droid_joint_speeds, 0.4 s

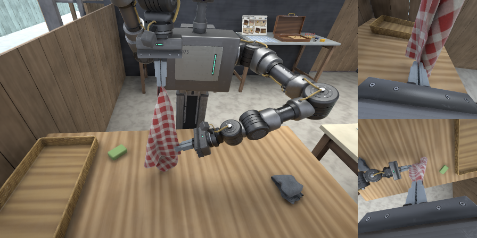R joints 147 8 -124 87 -72 57 -25, 498 -130 457, 0 0 -100, 9 -100 0, 2. L joints 84 26 -106 106 -10 5 -103, 488 -75 175, 0 -91 -42, -100 -1 0, 2. Torso joints 728. Base. Camera 966 -69 683, -79 -1 -61, -4 100 3

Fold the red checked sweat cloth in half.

[-0.03, -0.03, -0.20, 0.09, 0.38, -0.04, -1.25, 1.00, 0.67, -0.07, 0.05, 0.46, -0.80, -0.12, 1.34, 1.00, 0.002, 0.000, 0.000, 0.000]
